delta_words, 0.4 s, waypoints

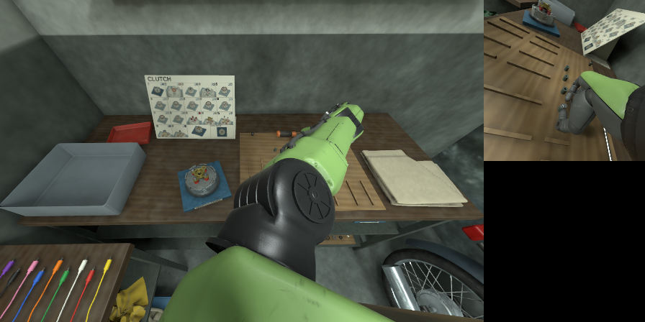R 307 591 537, -2 99 -12, -98 0 19, 12, tips 17 28 107, 17 66 108, 7 44 74, -10 40 66. Base. Head -66 52. Camera 612, 0 79 61, 100 0 0

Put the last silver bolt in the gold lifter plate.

R right 0 tipaway 0 close 7t501504500i501495500m500500500r500500500 B500500500
